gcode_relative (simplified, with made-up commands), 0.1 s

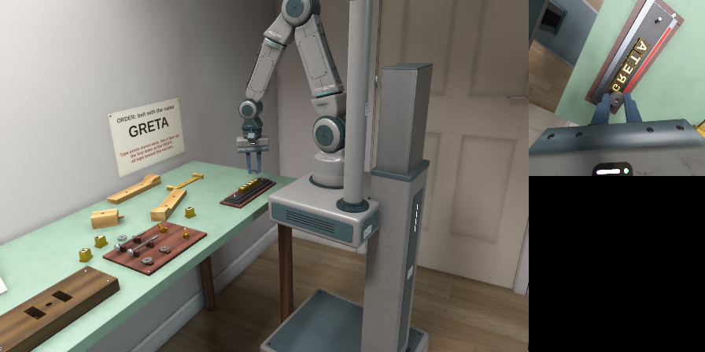R 359 51 74, 0 0 -100, 72 69 0, 23. Base. Camera -496 1050 545, 59 -73 -35, -79 -62 -4

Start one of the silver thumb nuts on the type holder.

G91 G1 X-2.4 Y-7.6 Z-4.5 A0.1 B-0.1 C1.0 S0.3
